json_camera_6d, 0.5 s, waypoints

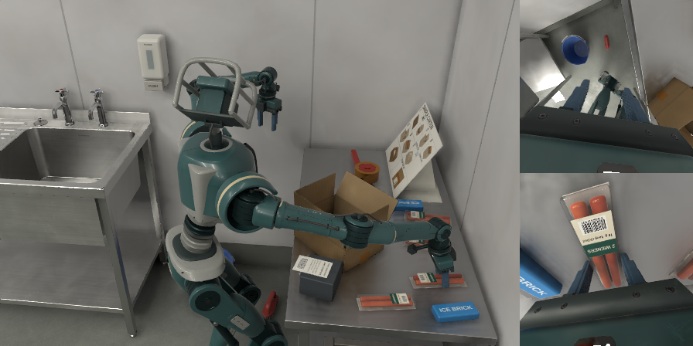R 598 344 1645, 25 82 51, -4 -52 85, 50. L 30 -193 2031, -1 86 51, 77 33 -55, 59. Base. Camera 1174, -2 -86 -52
{"right": {"position": [0.598, 0.344, 1.645], "rotation": [-0.969, 0.228, 0.097, -0.036, -0.518, 0.855], "gripper": 0.050}, "left": {"position": [0.030, -0.193, 2.031], "rotation": [0.638, -0.392, 0.662, 0.770, 0.332, -0.545], "gripper": 0.059}, "base": [0.000, 0.000, 0.000]}

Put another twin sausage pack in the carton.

{"right": {"position": [0.593, 0.285, 1.612], "rotation": [-0.969, 0.224, 0.105, -0.028, -0.518, 0.855], "gripper": 0.042}, "left": {"position": [0.030, -0.193, 2.031], "rotation": [0.638, -0.392, 0.662, 0.770, 0.332, -0.545], "gripper": 0.059}, "base": [0.000, 0.000, 0.000]}
